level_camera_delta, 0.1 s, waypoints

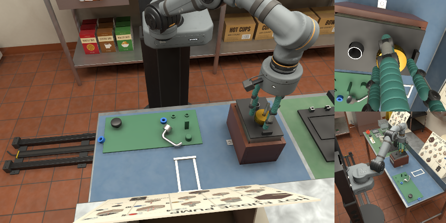R 282 619 517, 1 100 0, 85 0 -53, 58. Base. Camera 1571, -3 75 66, 100 3 0

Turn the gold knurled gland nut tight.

R500500500500448500489 B500500500
